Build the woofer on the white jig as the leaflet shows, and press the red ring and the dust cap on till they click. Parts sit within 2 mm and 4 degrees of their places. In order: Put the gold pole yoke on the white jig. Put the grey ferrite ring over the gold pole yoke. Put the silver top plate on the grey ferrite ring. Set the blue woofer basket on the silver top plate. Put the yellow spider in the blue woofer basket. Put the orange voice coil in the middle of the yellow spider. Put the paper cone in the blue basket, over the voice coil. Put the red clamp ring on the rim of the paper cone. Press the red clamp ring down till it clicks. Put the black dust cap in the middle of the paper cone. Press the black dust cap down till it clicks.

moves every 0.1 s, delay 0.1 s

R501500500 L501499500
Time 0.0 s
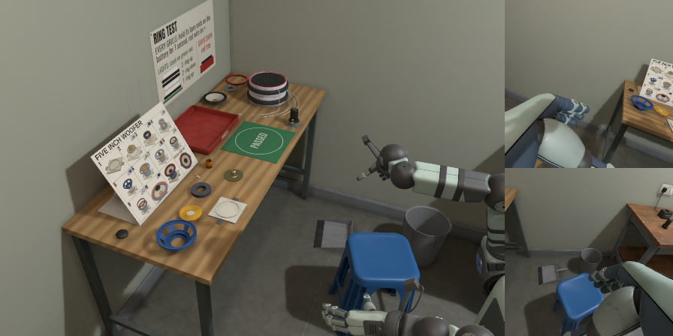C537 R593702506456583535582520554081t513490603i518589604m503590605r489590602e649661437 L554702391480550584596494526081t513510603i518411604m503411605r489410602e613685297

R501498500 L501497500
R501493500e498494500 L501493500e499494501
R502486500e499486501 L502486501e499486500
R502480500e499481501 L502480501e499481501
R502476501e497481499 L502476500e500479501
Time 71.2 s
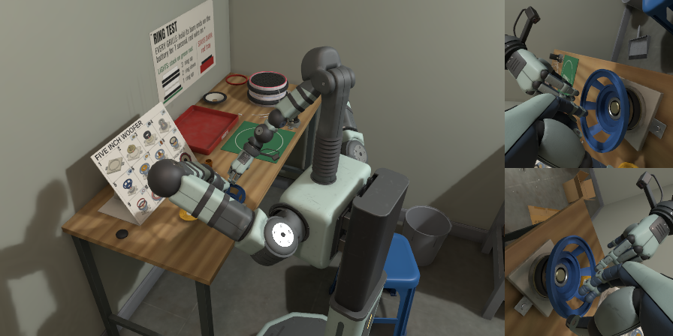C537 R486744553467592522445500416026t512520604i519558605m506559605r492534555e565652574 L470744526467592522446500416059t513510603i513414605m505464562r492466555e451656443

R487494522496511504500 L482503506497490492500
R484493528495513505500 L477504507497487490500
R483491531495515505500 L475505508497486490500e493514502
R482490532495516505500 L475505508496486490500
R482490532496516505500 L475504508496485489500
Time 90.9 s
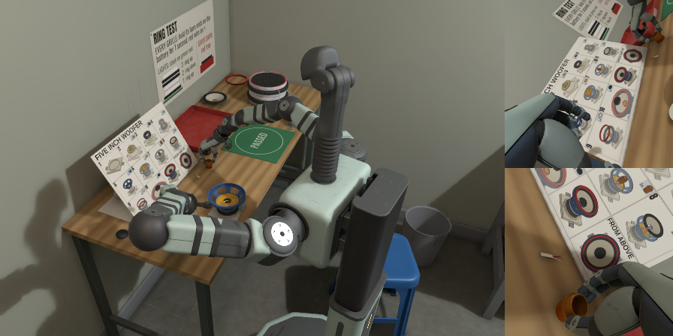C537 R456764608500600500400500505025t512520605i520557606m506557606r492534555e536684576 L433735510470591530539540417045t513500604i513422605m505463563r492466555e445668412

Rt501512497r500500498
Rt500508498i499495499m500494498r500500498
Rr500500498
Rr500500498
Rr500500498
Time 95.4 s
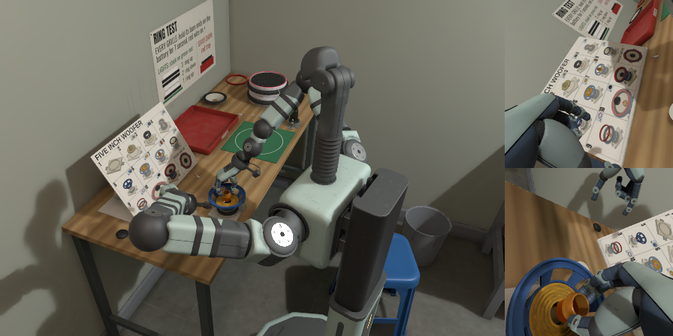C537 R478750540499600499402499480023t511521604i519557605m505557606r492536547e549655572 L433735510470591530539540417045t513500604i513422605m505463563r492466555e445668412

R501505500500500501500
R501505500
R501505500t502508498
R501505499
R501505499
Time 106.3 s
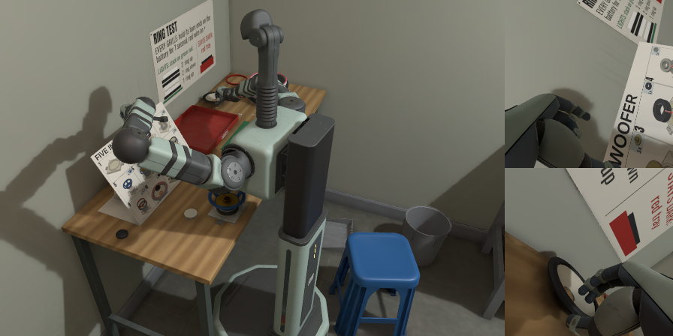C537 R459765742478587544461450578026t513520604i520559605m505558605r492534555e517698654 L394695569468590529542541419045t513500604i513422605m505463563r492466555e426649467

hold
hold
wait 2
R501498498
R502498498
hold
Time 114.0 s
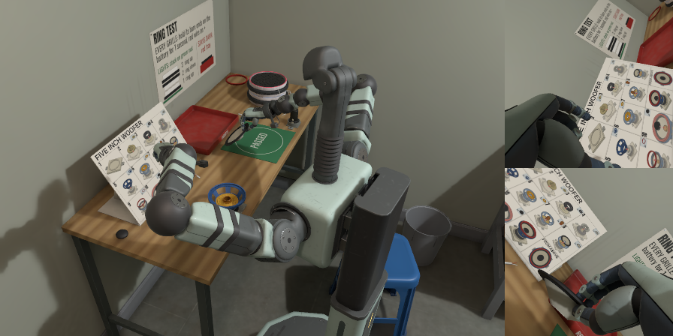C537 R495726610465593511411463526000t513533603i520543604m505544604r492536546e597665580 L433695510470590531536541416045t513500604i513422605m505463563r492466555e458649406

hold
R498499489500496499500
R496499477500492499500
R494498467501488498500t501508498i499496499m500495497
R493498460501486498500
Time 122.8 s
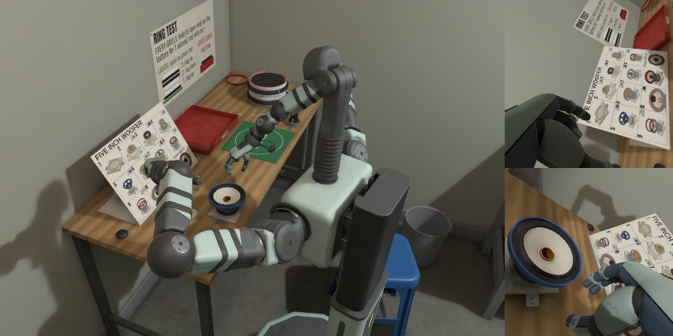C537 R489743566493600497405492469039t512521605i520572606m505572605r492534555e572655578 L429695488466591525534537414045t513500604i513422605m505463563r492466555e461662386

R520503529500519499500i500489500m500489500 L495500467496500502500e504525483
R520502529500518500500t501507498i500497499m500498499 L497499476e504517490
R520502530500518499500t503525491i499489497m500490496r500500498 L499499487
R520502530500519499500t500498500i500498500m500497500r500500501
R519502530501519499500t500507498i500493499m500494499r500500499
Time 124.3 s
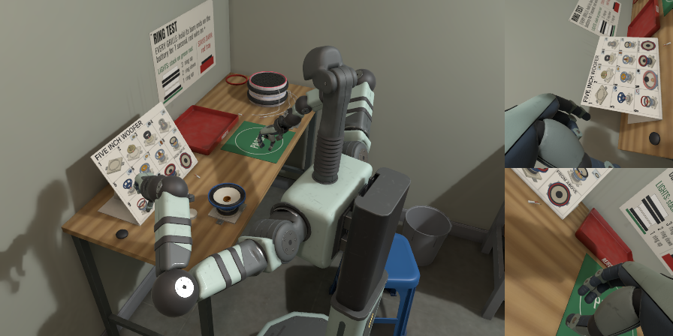C537 R517747609496600502419495558024t513521605i520557605m505558605r492534555e595660578 L426695472463591520533533412045t513500604i513422605m505463563r492466555e463675377

R500499499500500500500
hold
B505497501
B514492503
R500501501 B525487505
L499501505499500500500 B534482506
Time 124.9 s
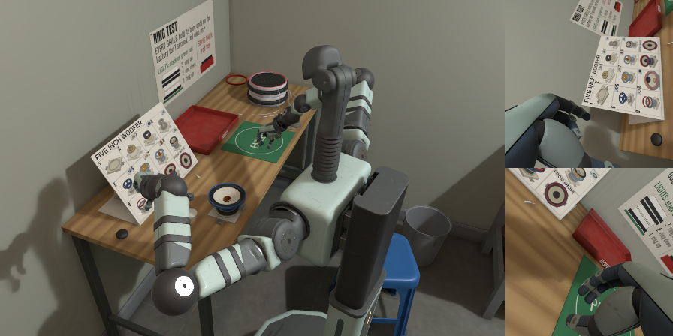C537 R514746612496600503418495558024t513521605i520557605m505558605r492534555e593659581 L425695474463591520534533412045t513500604i513422605m505463563r492466555e462675380

B542477507
B548474508
B552472509
L501499499 B555470510
B556470510
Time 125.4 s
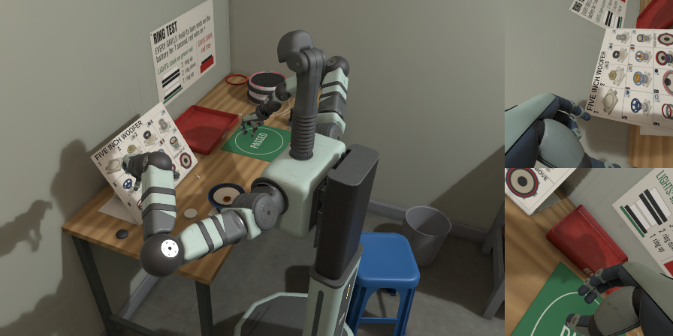C537 R496747637496600502417496555024t513521605i520557605m505558605r492534555e578659606 L411695497463591518536532413045t513500604i513422605m505463563r492466555e452675401

B556471510
B553472510
B548474509
B541477507
B533482506
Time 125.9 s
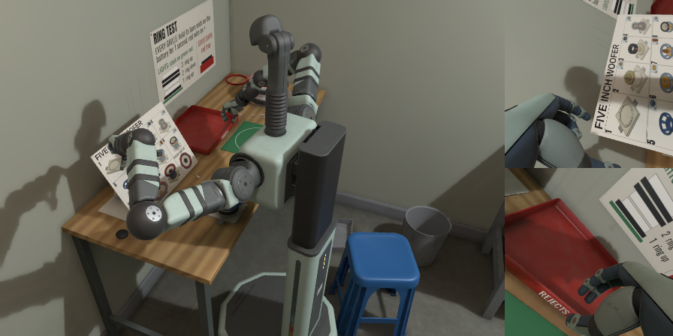C537 R475747664496600502415496552024t513521605i520557605m505558605r492534555e557659636 L395695521462591517540532414045t513500604i513422605m505463563r492466555e440675426

B525487505
B515492503
B506496501
B503493501
B506484504
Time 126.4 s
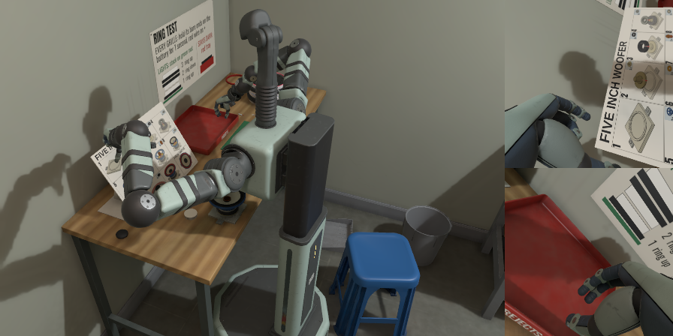C537 R468747673496600502414496551024t513521605i520557605m505558605r492534555e549659648 L390695528462591516541532415045t513500604i513422605m505463563r492466555e435675437

B511472507
B516462509
B520454511
B522448513
B524443514
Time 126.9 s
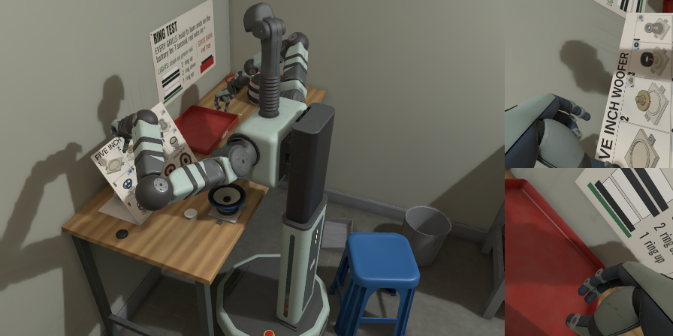C537 R466747691496600502412496548024t513521605i520557605m505558605r492534555e548660666 L393695545461591515543532416045t513500604i513422605m505463563r492466555e439674452

B525441515
B525441515
B524442514
B523446513
B520452512
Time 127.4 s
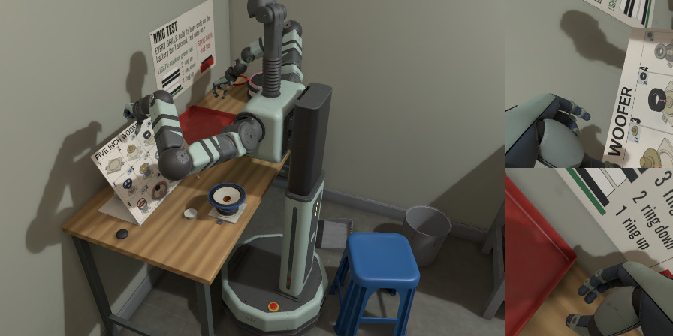C537 R462747722496600501410496543024t513521605i520557605m505558605r492534555e545659701 L396695572460591513548532418045t513500604i513422605m505463563r492466555e448675481

B517459510
B513468508
B509478505
B504489503
hold
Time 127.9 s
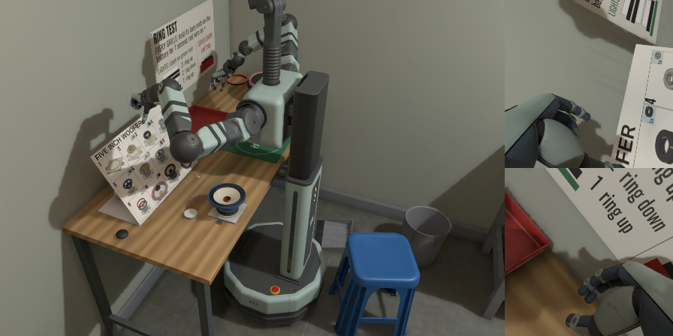C537 R458747740496600501409496540024t513521605i520557605m505558605r492534555e542659724 L398695588460591511550532420045t513500604i513422605m505463563r492466555e453675501

hold
hold
hold
hold
hold
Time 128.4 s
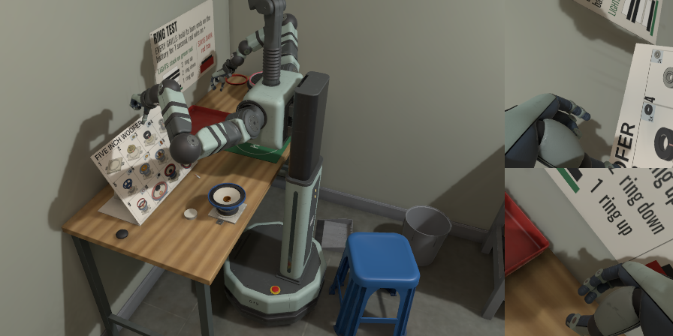C537 R458747739496600502409496540024t513521605i520557605m505558605r492534555e541659725 L398695587460591512551533420045t513500604i513422605m505463563r492466555e453675501

hold
hold
R504500506500504500500
R507502515500509500500
R509504523500513500500
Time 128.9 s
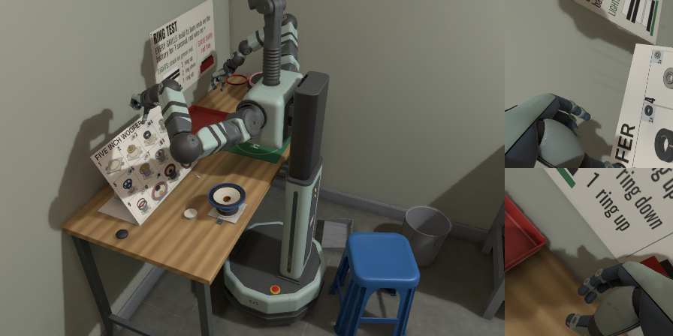C537 R459747741496600502410496544024t513521605i520557605m505558605r492534555e541660725 L398695587460591512551532420045t513500604i513422605m505463563r492466555e453675501

R511505529499515500500
R512505531499517499500
R513505531500518499500
R513504532500518500500
R513504532500518500500
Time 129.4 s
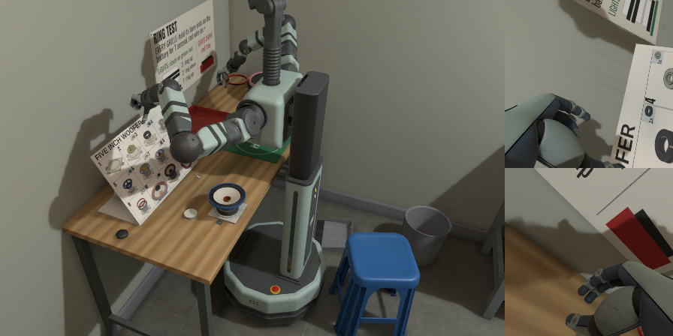C537 R465750758497600501428497569024t513521605i520557605m505558605r492534555e540661726 L398695587460591512551532420045t513500604i513422605m505463563r492466555e453675501

R513505532500518499500e491506503
R512505532500518499500
R513505532499518500500
R512504531499517500500
R513505531500517499500
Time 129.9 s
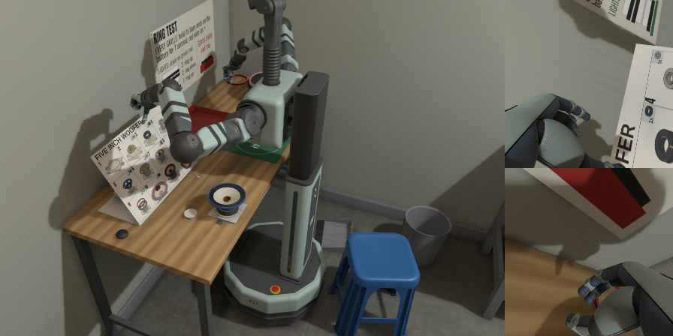C537 R472753776498600501455499589024t513521605i520557605m505558605r492534555e535664727 L398695587460591512551532420045t513500604i513422605m505463563r492466555e453675501

R513505531500518499500
R513505532500518500500
R512504532500518500500
R512504530500517499500
R512504528500516499500
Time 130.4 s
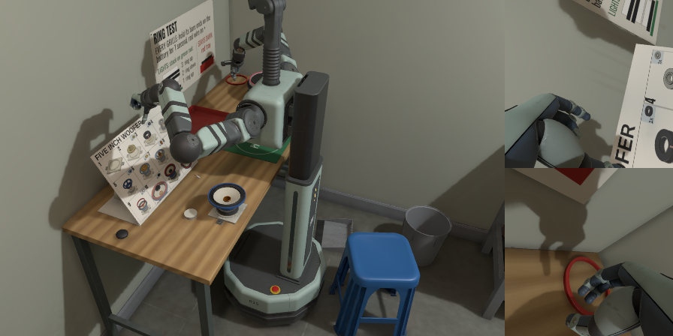C537 R478756793499600500487500599024t513521605i520557605m505558605r492534555e525669728 L398695587460591512551532420045t513500604i513422605m505463563r492466555e453675501

R509503523500513500500
R507502517500510500500
R505501508
hold
hold
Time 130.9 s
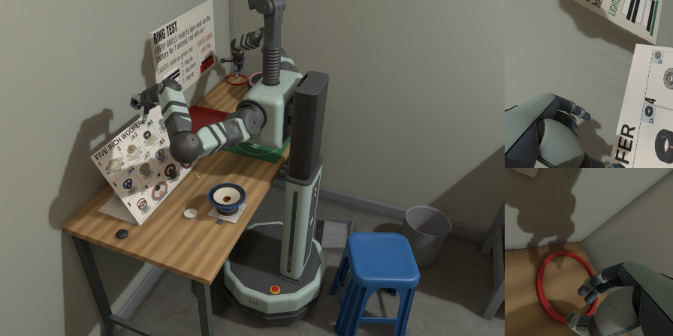C537 R481758803500600500505500600024t513521605i520557605m505558605r492534555e516676728 L398695587460591512551532420045t513500604i513422605m505463563r492466555e453675501

hold
hold
hold
R496506497500501500500
R493513495
R495519496
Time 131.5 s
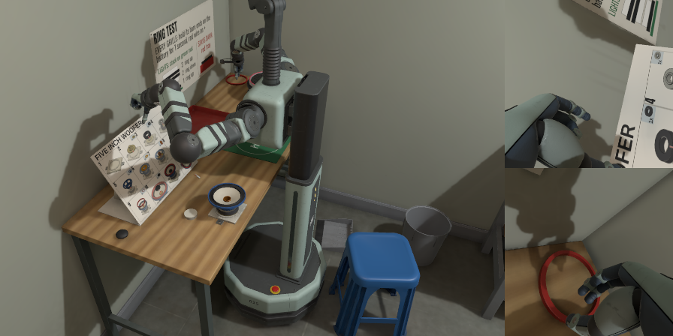C537 R480760802500600500506500600024t513521605i520557605m505558605r492534555e516676728 L398695587460591512551532420045t513500604i513422605m505463563r492466555e453675501

R499521498
R501519499
R501513499
R501506499
hold
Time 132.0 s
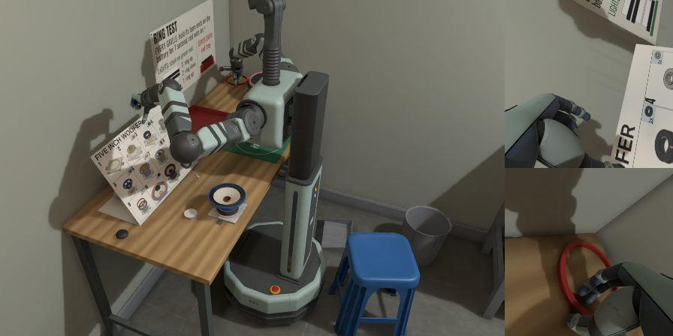C537 R479769801500600500506500600024t513521605i520557605m505558605r492534555e512683728 L398695587460591512551532420045t513500604i513422605m505463563r492466555e453675501

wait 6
Rt500505500i500497500m500497500
Rt500507500i500496500m500495500
Ri500496500m500495500
Rt500506499i500496500m500495500
Rt500506499i500496500m500495500
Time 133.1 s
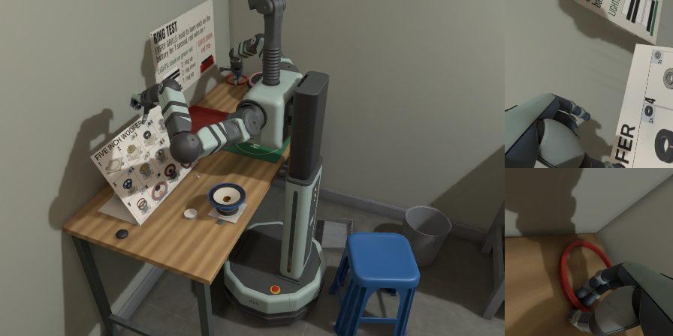C537 R479769801500600500506500600015t513526605i520554605m505553605r492534555e512683728 L398695587460591512551532420045t513500604i513422605m505463563r492466555e453675501

Ri500496500m500495500
Ri500495500m500495500
Rt500498500i500495500m500499500
Ri500495500
R501499499t500502500i499499500m500498499
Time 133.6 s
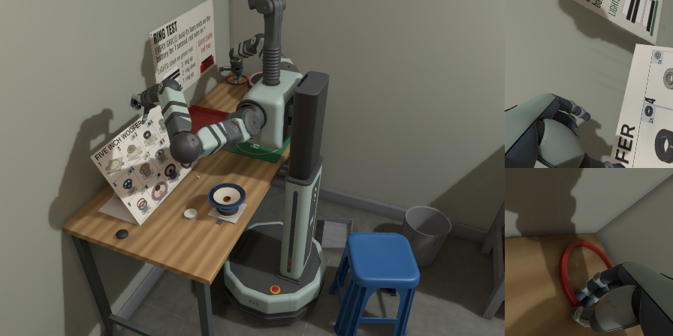C537 R479769801500600500506500600006t513530604i520548605m505548606r492534555e512683728 L398695587460591512551532420045t513500604i513422605m505463563r492466555e453675501

Rt500509498i499499499m500496498r500500499
Rt501513496i499497498m499494497r500500497
hold
Ri499495498m500494498r500500498
Rr500500498
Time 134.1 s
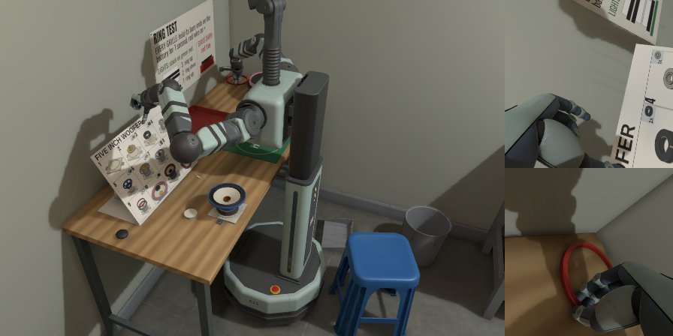C537 R479769801500600500506500600003t513532604i520547605m505547605r492534553e512683728 L398695587460591512551532420045t513500604i513422605m505463563r492466555e453675501

Rt501511496r500500498
Ri499494498m499494497r500500498
R501493499r500500498
R500482499t501512496r500500498
R499473493500499500500r500501498
R497468481500497500500
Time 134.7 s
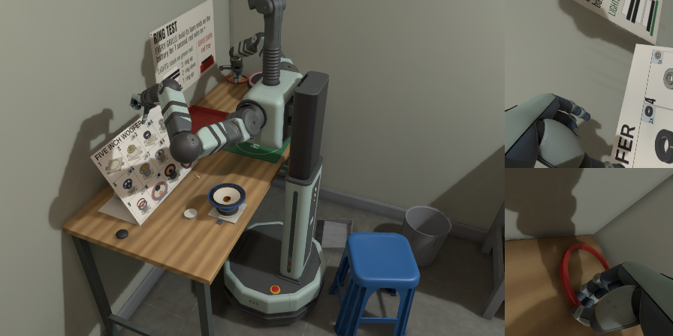C537 R479766802500600500506500600003t513531604i520547605m505546605r492534549e513681728 L398695587460591512551532420045t513500604i513422605m505463563r492466555e453675501

R494472468500495500500
R491482457500493500500r500501499e519475497
R490489452500492500500e517481497
R489491451500492500500e512483496
R490491450500492500500e507485495
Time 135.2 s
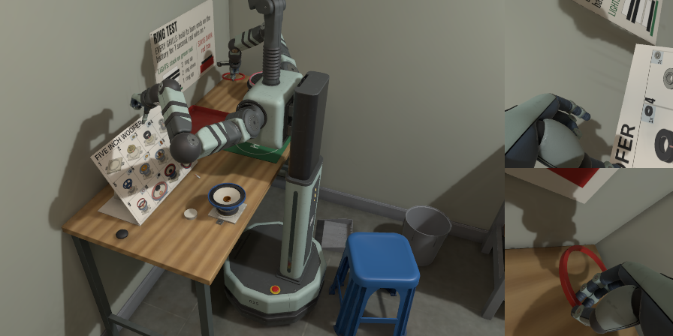C537 R475754784500600500496500600003t513532604i520547605m505546605r492536548e523666727 L398695587460591512551532420045t513500604i513422605m505463563r492466555e453675501

R490491450500492500500e503486494
R490491450500492500500e499486493
R490491450500492500500e495487493
R490491451500492500500
R489492451500492500500
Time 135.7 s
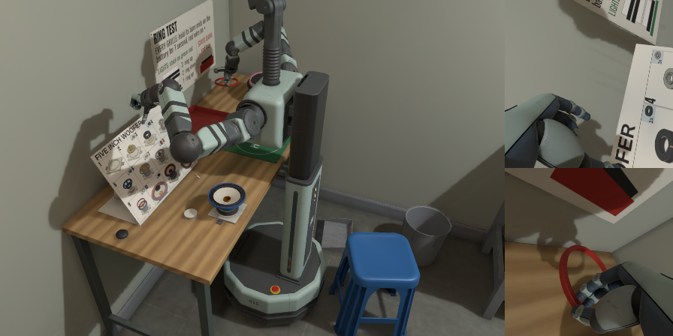C537 R470750757500600501481499598003t513532604i520547605m505546605r492536547e525658723 L398695587460591512551532420045t513500604i513422605m505463563r492466555e453675501

R490492452500492500500
R491492453499493500500
R492492459499494500500
R494494469500495500500
R496497480500496500500
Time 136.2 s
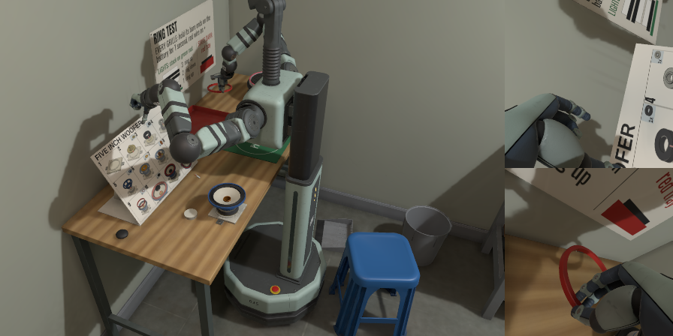C537 R464746732499600501467499594003t513532604i520547605m505546605r492536547e517650717 L398695587460591512551532420045t513500604i513422605m505463563r492466555e453675501

R499499492
hold
hold
hold
hold
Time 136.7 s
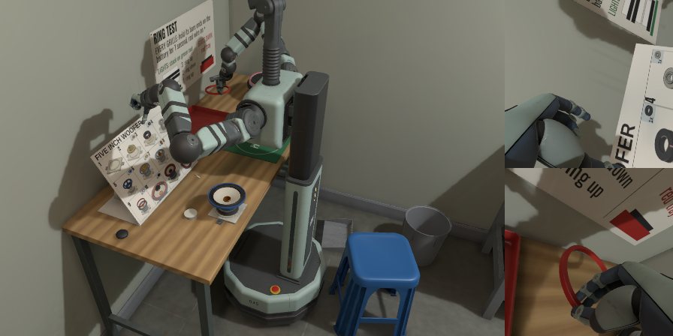C537 R463745726499600501464499593003t513532604i520547605m505546605r492536547e515649714 L398695587460591512551532420045t513500604i513422605m505463563r492466555e453675501

R501499501
hold
hold
hold
B499503499
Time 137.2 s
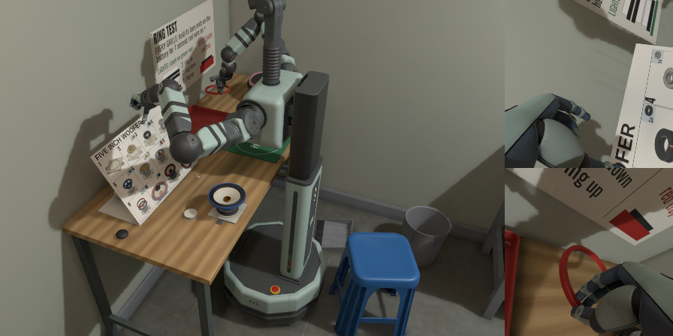C537 R463745727499600501464499593003t513532604i520547605m505546605r492536547e515649715 L398695587460591512551532420045t513500604i513422605m505463563r492466555e453675501

B496510497
B492521495
B488532493
B484542490
B481550488
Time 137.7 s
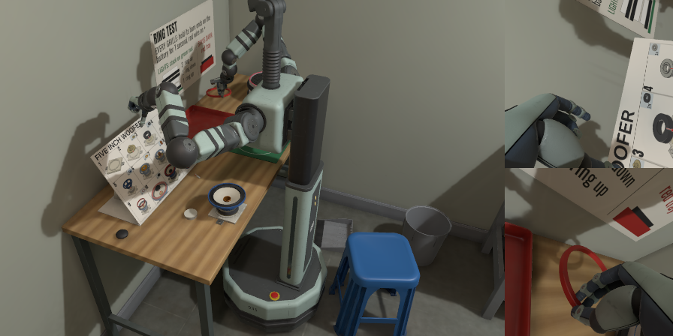C537 R464745717499600500466499594003t513532604i520547605m505546605r492536547e516649706 L397695579460591512549532419045t513500604i513422605m505463563r492466555e451675494

B479555486
B478559485
B477560485
B478560486
B479557486
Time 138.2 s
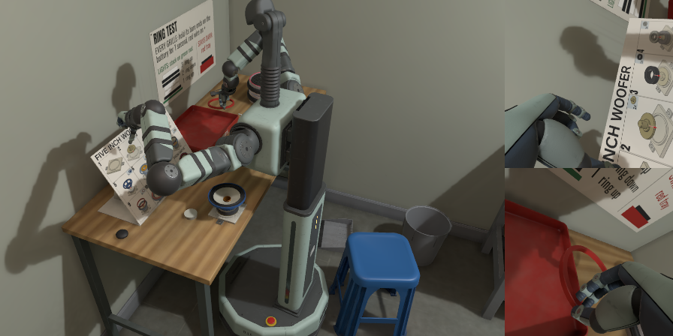C537 R468745687499600501471499596003t513532604i520547605m505546605r492536547e519649674 L394695552461591515545532417045t513500604i513422605m505463563r492466555e443675466

B480553487
Rt500511496 B482546488
B486538491
B489529493
B493518495
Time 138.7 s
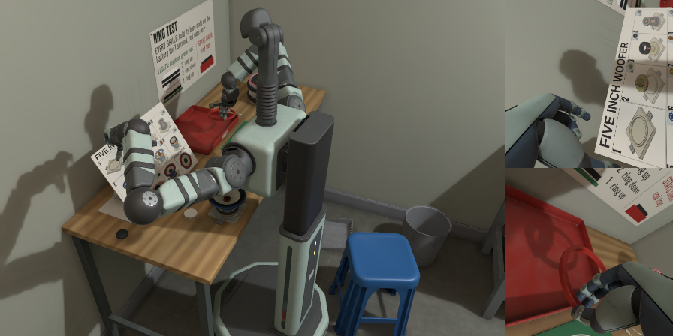C537 R470745661499600501475499597003t513532604i520547605m505547605r492536547e521649646 L390695530462591517541533415045t513500604i513422605m505463563r492466555e435675441

B497507498
B495503499
B486507498
B475513495
B465519493
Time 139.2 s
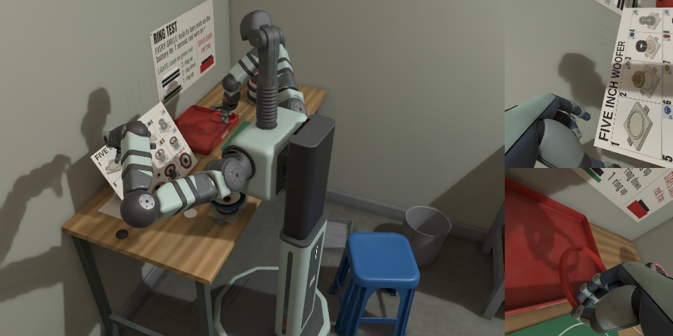C537 R473746657500600500476500597003t513532604i520547605m505547605r492536547e523649638 L391695527462591516540532414045t513500604i513422605m505463563r492466555e435675435

B456524492
B450527491
B446529490
B444530489
B444531489
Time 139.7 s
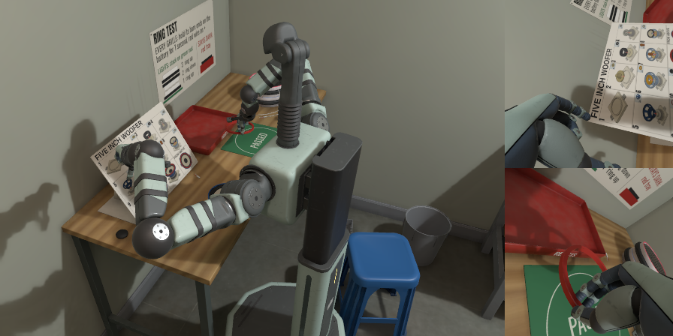C537 R493745632499600501479499598003t513532604i520547605m505547605r492536547e540649615 L407695504462591518537533413045t513500604i513422605m505463563r492466555e446675413

B445530490
B448528491
B453525491
B460522492
B469517494
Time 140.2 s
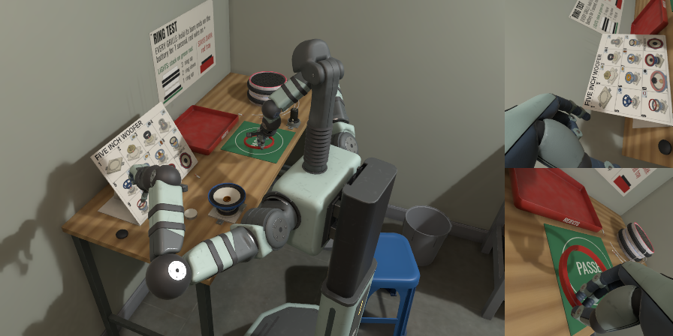C537 R513744605499600501483499599003t513532604i520547605m505547605r492536547e560649585 L422695480463591520534533412045t513500604i513422605m505463563r492466555e458675388

B478511496
B489506498
hold
hold
hold
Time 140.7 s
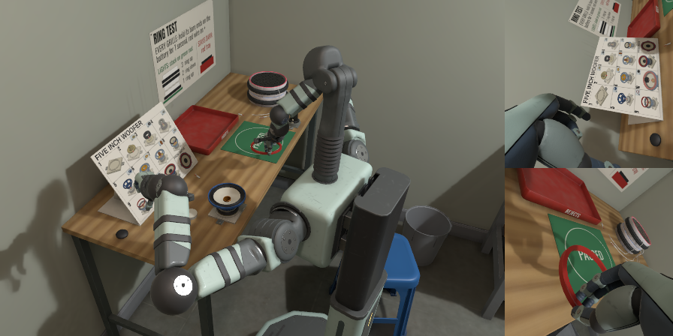C537 R518745597499600501484499599003t513532604i520547605m505547605r492536547e567649575 L426695474463591520533533411045t513500604i513422605m505463563r492466555e462675379

hold
hold
hold
hold
hold
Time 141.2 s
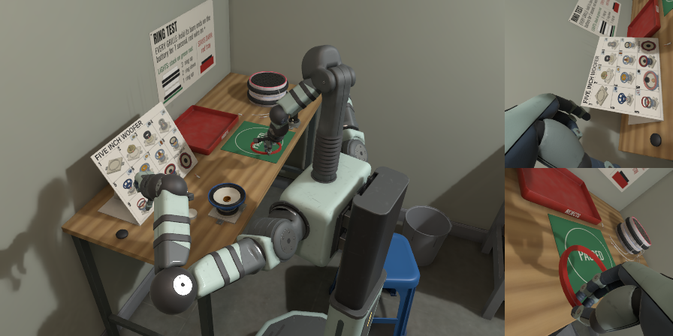C537 R518745597499600501484499599003t513532604i520547605m505547605r492536547e567649575 L426695474463591520533533411045t513500604i513422605m505463563r492466555e462675379

R496500490500498500500
R491499477500496500500
R486499466500494500500
R483499459500493500500
R481500455500492500500 L501499499
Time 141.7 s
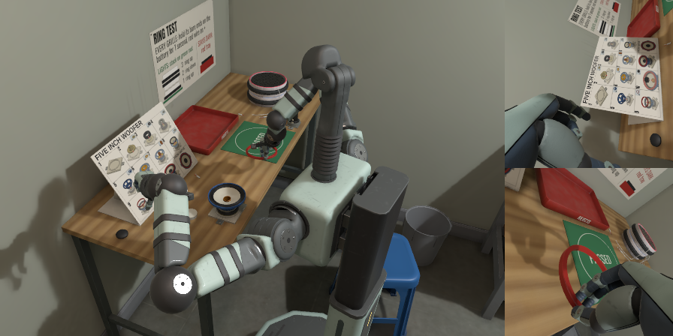C537 R513745587499600501477499597003t513532604i520547605m505547605r492536547e560647572 L426695474463591520533532411045t513500604i513422605m505463563r492466555e462675379

R480500454500492500500
R480500454500492500500e463496475
R480500454500492500500e465498473
R480500454500492500500e467498470
R480500454500491500500
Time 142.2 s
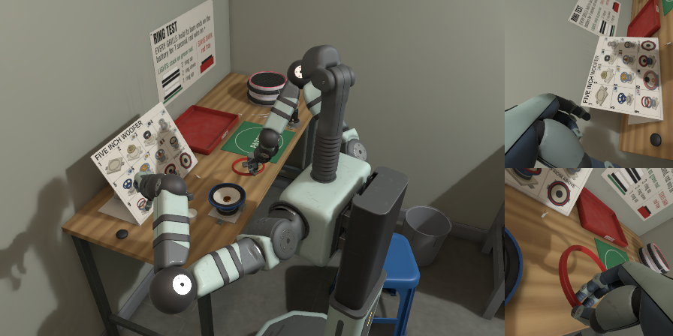C537 R502745561499600502463498593003t513532604i520547605m505547605r492536547e540643558 L426695474463591520533532411045t513500604i513422605m505463563r492466555e462675379

R481499455500491501500
R481499455500492501500
R481500456500492500500
R482500459500492500500
R486500467500494500500
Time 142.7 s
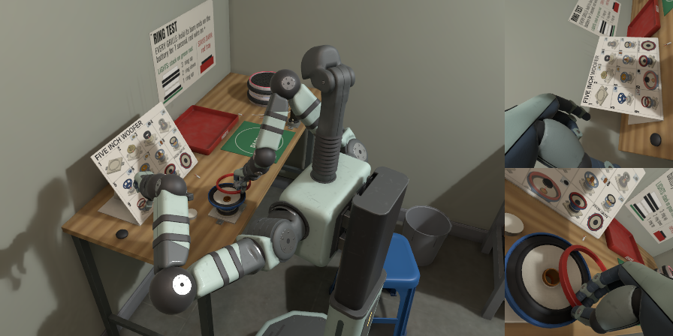C537 R490745536499600502448498586003t513532604i520547605m505547605r492536547e526642539 L426695474463591520533533411045t513500604i513422605m505463563r492466555e462675379

R490499476500496500500e491504486
R495499488
R500500497499499501500
hold
hold
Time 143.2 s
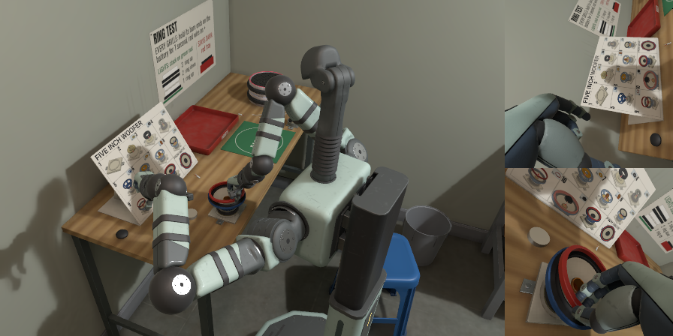C537 R486745528499600501444498583003t513532604i520547605m505547605r492536547e522644531 L426695474463591520533532411045t513500604i513422605m505463563r492466555e462675379

R501500499503500501500
R501501498505500502500
R501502498505500502500
R501503499504500502500
R501505500503500501500
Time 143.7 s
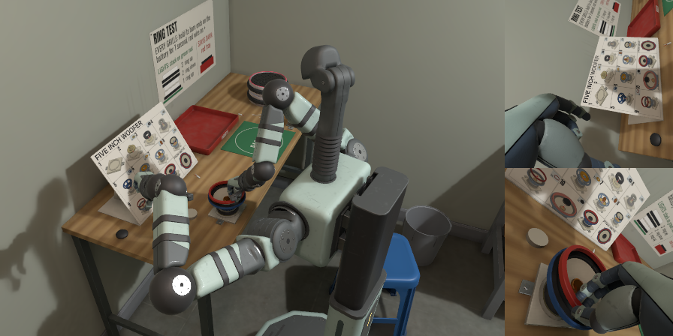C537 R486746527496600507444492582003t513532604i520547605m505547605r492536547e520645527 L426695473463591520533533411045t513500604i513422605m505463563r492466555e462675379

R502506500e492510499
R502504500e494508504
hold
hold
hold
Rt501506498i499497499m500496498
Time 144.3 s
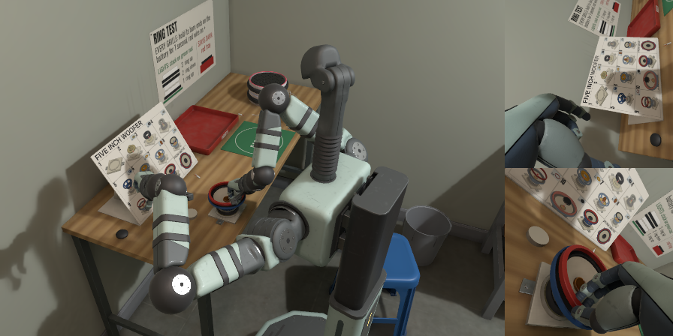C537 R486748527496599509444490582003t513532604i520547605m505547605r492536547e518648526 L426695474463591520533532411045t513500604i513422605m505463563r492466555e462675379

Rt500499500i500499500m500499500
Ri500501500m500501500
hold
Rt500500499i500501500m500501500
Rt500499500i500502500m500502500
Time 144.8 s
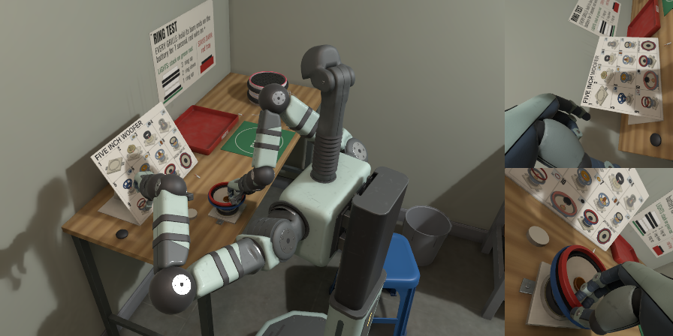C537 R486748527496599509444490582006t513530604i520548605m505548605r492536547e518648526 L426695474463591520533533411045t513500604i513422605m505463563r492466555e462675379

Rt500495500i500505500m500505500
Rt500494501i500506500m500506500r500499504
Rt500496500
Rr500499505
Rr500499504
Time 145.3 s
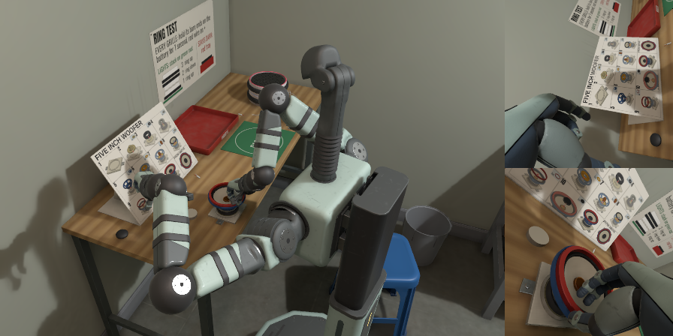C537 R486748527496599509444490582017t513524604i520554605m505554606r492535551e518648526 L426695474463591520533533411045t513500604i513422605m505463563r492466555e462675379

Rr500499504
R501497500
R501492500
R502487500
R502484501
